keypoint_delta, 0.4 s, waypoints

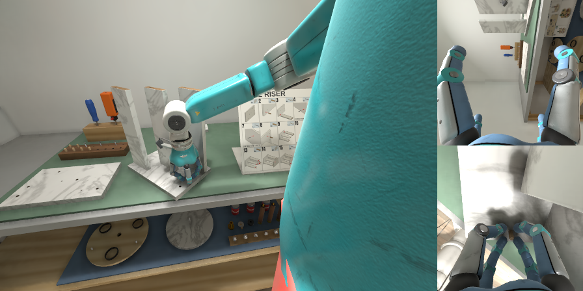R -100 360 417, 2 100 8, 95 -5 32, 20, tips 0 -17 123, 17 0 123, 0 17 123, -16 0 123. L -328 287 26, -23 -2 97, 68 71 18, 126, tips 0 86 115, 86 0 115, 0 -86 115, -86 0 115. Base. Head -59 30. Camera 400, 0 50 87, 100 0 0

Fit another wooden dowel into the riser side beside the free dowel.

R443364462496500499505499502t500500500i500500500m500501500r500500500 L500500500t500500500i500500500m500500500r500500500 B500500500
